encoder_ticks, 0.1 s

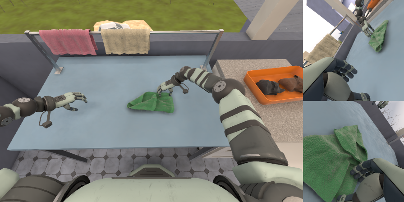R joints 87 9 34 42 -5 -51 -96, 595 -85 816, -1 0 -100, 0 100 0, 48, tips 12 9 105, 18 69 105, 3 70 105, -10 71 102. L joints 148 60 -21 105 -25 -24 -93, 448 358 929, 21 -21 -96, -66 69 -30, 46, tips 12 -10 105, 18 -69 105, 4 -68 105, -11 -69 102. Torso joints 756. Base. Head 0 57. Camera 124 2 1475, 54 0 -84, 0 -100 0
3036,2155,2436,2523,1997,1463,959,48,12,9,105,18,69,105,3,70,105,-10,71,102,3736,2736,1808,3248,1763,1781,987,46,12,-10,105,18,-69,105,4,-68,105,-11,-69,102,756,0,0,2048,2048,2700

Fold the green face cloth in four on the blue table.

3028,2152,2436,2512,1996,1460,958,48,12,10,104,18,69,105,4,70,105,-10,71,102,3734,2736,1811,3247,1764,1780,988,46,12,-10,105,18,-68,105,4,-68,105,-11,-69,102,756,0,0,2048,2048,2700
